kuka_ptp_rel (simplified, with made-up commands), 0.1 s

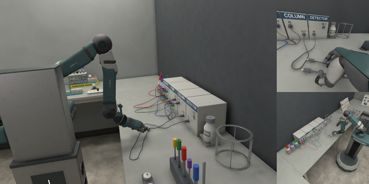R joints 86 53 134 -56 51, 128 -448 26, 49 -31 -82, -56 -83 -2, 14, tips 17 26 107, 17 68 108, 6 43 74. Torso joints 690. Base. Camera -886 -325 588, 95 -12 -30, -15 -98 -8

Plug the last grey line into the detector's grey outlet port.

PTP_REL {A1 -0.11, A2 0.12, A3 0.04, A4 -0.17, A5 0.07}
GRIP(14.3)
